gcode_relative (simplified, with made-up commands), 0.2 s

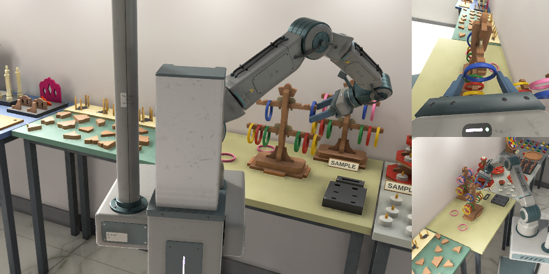R 478 -369 233, 40 74 -55, 92 -31 26, 75. Base. Camera -1018 -86 692, 93 6 -36, 8 -100 4

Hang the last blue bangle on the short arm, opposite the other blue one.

G91 G1 X6.5 Y21.6 Z-1.8 A0.0 B0.0 C0.0 S71.2
